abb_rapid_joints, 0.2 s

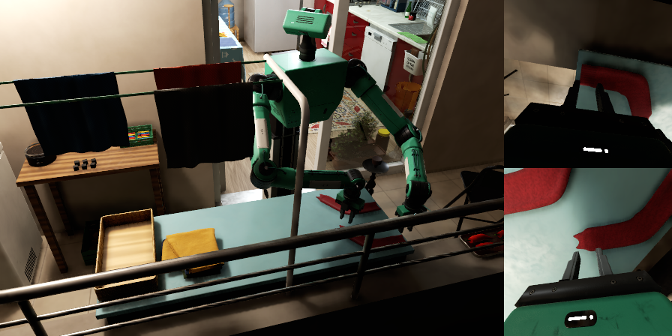R joints 59 20 -85 92 60 -86 -42, 532 -25 881, -1 -1 -100, 91 41 -1, 31. L joints 54 22 -62 68 54 -88 29, 684 167 880, 0 1 -100, -17 -99 -1, 32. Torso joints 771. Base. Camera 1483 -902 2013, -75 33 -58, 40 91 1
T_ROB_R: MoveAbsJ [58.5,19.9,-84.9,91.9,60.3,-85.6,-42.1], vmax, fine, tool0;
T_ROB_R: g_MoveTo 31.4;
T_ROB_L: MoveAbsJ [53.8,21.8,-61.9,68.0,54.2,-88.2,28.6], vmax, fine, tool0;
T_ROB_L: g_MoveTo 32.0;
Set_torso [771.3];
Set_base [0.0,0.0,0.0];

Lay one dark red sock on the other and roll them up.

T_ROB_R: MoveAbsJ [57.9,19.4,-85.2,90.3,59.7,-84.6,-42.8], vmax, fine, tool0;
T_ROB_L: MoveAbsJ [53.1,21.1,-62.2,66.8,53.7,-87.1,28.3], vmax, fine, tool0;
Set_base [-0.1,0.1,0.0];
